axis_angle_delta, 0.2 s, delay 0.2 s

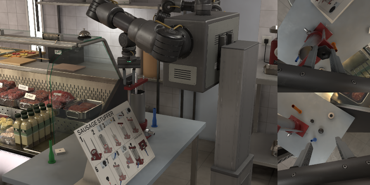R 554 -415 413, 24 29 -93, 77 -64 0, 60. L 443 -46 337, 0 0 -100, 81 58 0, 31. Base. Camera -587 1459 842, 52 -80 -29, -84 -54 0

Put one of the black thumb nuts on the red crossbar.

left position: -0.1 0.1 -0.5; rotation: -0.03 -0.77 -0.64 0.1; gripper: 0.0
base: 0.0 0.0 0.0
